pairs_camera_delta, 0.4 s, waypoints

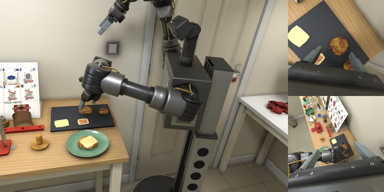R -195 -311 1098, -70 65 30, -10 -50 86, 110. L -315 47 1331, -43 66 62, 56 -34 75, 88. Base. Camera 778, 11 -88 -47

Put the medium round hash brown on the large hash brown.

R: position x=+0 y=+0 z=+0 rotation rx=+0.0 ry=+0.0 rz=+0.0 | L: position x=-5 y=-10 z=+18 rotation rx=+0.5 ry=+0.0 rz=+0.6 | base forward=+0 left=+0 turn_left=+0.0
